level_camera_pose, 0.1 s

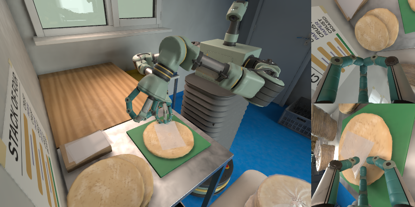R 61 540 644, 6 64 -76, -5 77 64, 20, tips 0 -19 147, 16 9 146, -16 9 146. L -56 312 379, -49 80 -35, 66 60 45, 0, tips 0 9 132, 6 -3 133, -6 -3 134. Base. Camera 583, 1 55 83, 100 -3 0
R515635411506564424495577564020t500500500i500500500m500500500 L486578345451580465566560545000t500500500i500500500m500500500 B500500500

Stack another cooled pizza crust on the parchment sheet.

R515634411506564424495577564024t500498500i502501500m498501500 Lt500498499i496503497m503503497
